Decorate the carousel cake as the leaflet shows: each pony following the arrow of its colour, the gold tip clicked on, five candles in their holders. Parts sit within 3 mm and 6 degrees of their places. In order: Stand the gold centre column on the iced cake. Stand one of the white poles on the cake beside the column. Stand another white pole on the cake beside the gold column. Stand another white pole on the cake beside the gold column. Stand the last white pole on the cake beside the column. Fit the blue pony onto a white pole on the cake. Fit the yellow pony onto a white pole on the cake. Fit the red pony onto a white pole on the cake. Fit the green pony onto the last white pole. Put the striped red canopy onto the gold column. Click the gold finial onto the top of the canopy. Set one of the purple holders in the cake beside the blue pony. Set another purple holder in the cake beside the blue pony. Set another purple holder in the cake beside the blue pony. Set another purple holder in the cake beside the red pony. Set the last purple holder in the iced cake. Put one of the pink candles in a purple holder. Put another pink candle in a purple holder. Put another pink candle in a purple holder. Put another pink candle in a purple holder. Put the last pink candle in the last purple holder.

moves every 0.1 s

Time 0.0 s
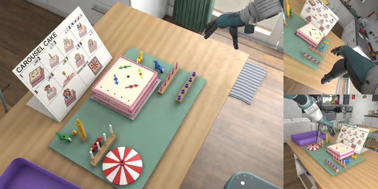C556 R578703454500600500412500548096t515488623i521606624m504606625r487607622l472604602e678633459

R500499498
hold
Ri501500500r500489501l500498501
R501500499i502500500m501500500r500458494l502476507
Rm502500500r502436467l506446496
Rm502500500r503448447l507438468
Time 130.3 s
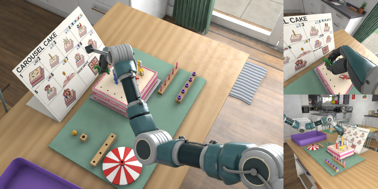C556 R465732446462592492495506600009t515535624i524559625m506559626r490543556l478542551e514711349

R533482542501492500500
R533484542501492500500
R533488542501492500500
R529496537501493501500
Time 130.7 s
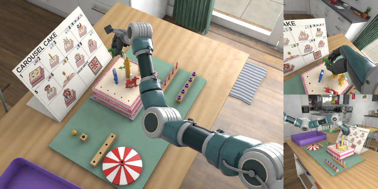C556 R478727464463592489483505598009t515535624i524559625m506559626r490543556l478542551e520703366

R524504529501494501500
R515511517
R508513508501499500500
R503510502
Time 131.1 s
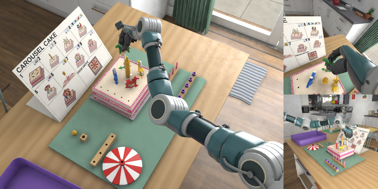C556 R483731471463592488478504598009t515535624i524559625m506559626r490543556l478542551e525699373

hold
hold
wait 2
R501500498
hold
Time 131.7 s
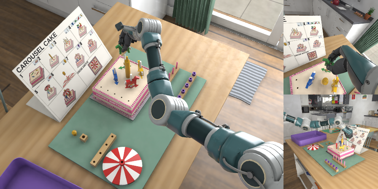C556 R483732471463592488479504598009t515535624i524559625m506559626r490543556l478542551e525699373

R501500498
hold
Rt502513496i499493498
R501499498
R501500498500499500500
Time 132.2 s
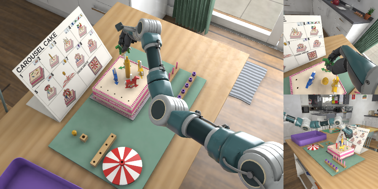C556 R483732471463592488479504598009t515535624i524559626m506559626r490543556l478542551e525699373

R501502498
R501503498500498500500
R501505498
R501505498500498499500
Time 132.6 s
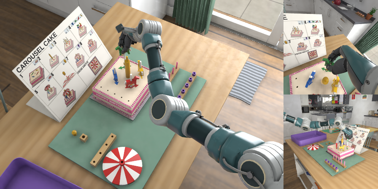C556 R483734471464592487476504597009t515535624i524559626m506559626r490543556l478542551e525699374

R501505498
R501504499
R501505498
R501505498
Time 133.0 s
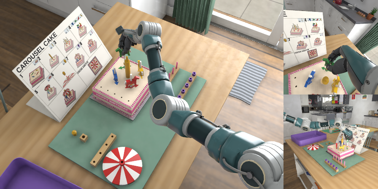C556 R483737471465593487475504597009t515535624i524559626m506559626r490543556l478542551e526700374

R501505498
R501504498
R501503498
R501502499
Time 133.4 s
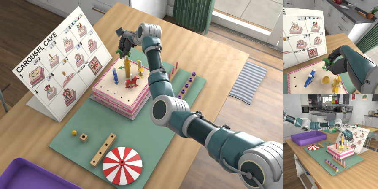C556 R483738471465593487475504597009t515535624i524559626m506559625r490543556l478542551e526700374

R501502499
hold
R501502498
R501503498
